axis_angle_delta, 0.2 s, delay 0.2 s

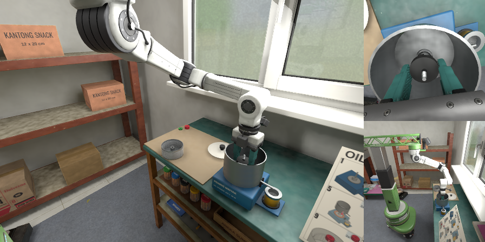R 631 -261 144, 1 0 -100, -9 -100 0, 49. Base. Camera 91 -445 562, 66 61 -43, 67 -74 -2

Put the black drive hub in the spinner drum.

position: 0.0 0.0 -3.7; rotation: -0.59 -0.77 -0.22 0.2; gripper: 4.3
